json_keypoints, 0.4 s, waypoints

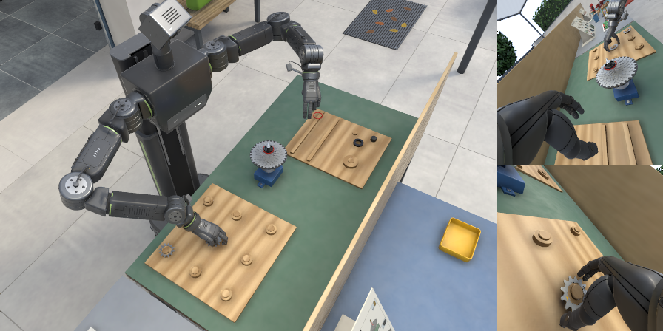R 487 -250 27, 2 2 -100, 88 48 2, 64, tips 12 1 104, 20 78 105, 5 78 105, -8 34 56, -18 33 50. L 454 296 212, 1 0 -100, -67 75 -1, 49, tips 13 -8 104, 20 -70 105, 5 -70 106, -8 -33 56, -18 -33 50. Base. Camera 1067 -626 1259, -45 44 -78, 74 67 -4
{"right": {"points": [484.7, -252.4, 147.0, 449.7, -270.6, 26.1, 523.5, -230.3, 27.9], "thumb": [12.3, 1.0, 104.4], "index": [19.7, 77.6, 105.3], "middle": [5.2, 77.8, 105.2], "ring": [-7.9, 33.6, 55.9], "little": [-17.6, 32.9, 50.3]}, "left": {"points": [453.1, 296.0, 332.0, 430.6, 321.4, 211.8, 476.9, 269.6, 212.2], "thumb": [13.0, -8.2, 104.4], "index": [19.9, -70.2, 105.2], "middle": [5.0, -70.4, 105.7], "ring": [-8.4, -33.5, 55.7], "little": [-18.2, -32.9, 50.2]}, "base": [0.0, 0.0, 0.000]}

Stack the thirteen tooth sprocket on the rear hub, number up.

{"right": {"points": [484.5, -252.2, 146.4, 454.1, -268.1, 25.7, 519.0, -232.6, 27.3], "thumb": [12.3, 6.0, 104.4], "index": [19.7, 72.6, 105.3], "middle": [5.2, 72.8, 105.1], "ring": [-8.0, 34.3, 55.8], "little": [-17.4, 32.9, 50.7]}, "left": {"points": [453.0, 296.0, 332.0, 430.6, 321.4, 211.8, 476.8, 269.7, 212.2], "thumb": [13.1, -8.9, 104.4], "index": [19.9, -70.3, 105.3], "middle": [4.9, -70.6, 105.8], "ring": [-8.4, -33.4, 55.6], "little": [-17.7, -33.6, 49.6]}}
